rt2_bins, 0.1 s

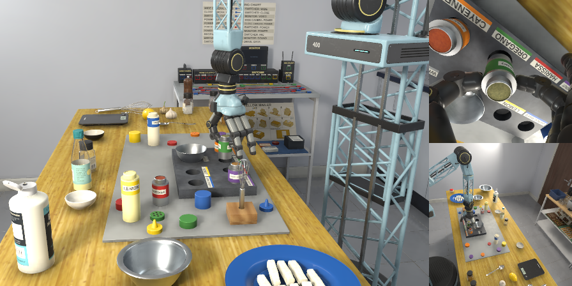R 511 -82 996, 0 1 -100, -22 98 1, 40, tips 0 -35 158, 30 95 176, 0 28 159, -30 94 176. Base. Camera 1219 1116 1455, -46 -83 -31, -88 48 2

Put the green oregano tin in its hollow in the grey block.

0 127 128 127 128 128 128 213 128 128 128 128 128 128 128 128 128 128 128 128 128 128 128
